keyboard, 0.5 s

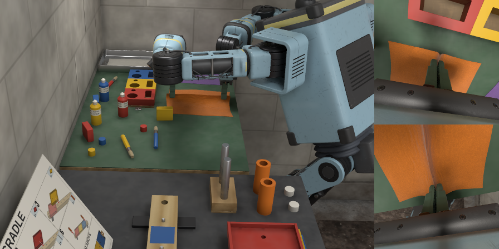R 172 862 1707, 0 100 0, -1 0 100, 2. L -31 864 1714, 0 100 -1, 0 1 100, 2. Base. Camera 898, 2 50 86, 100 -3 0

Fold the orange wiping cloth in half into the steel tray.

R> r51 x2 L> a1 r51 x2
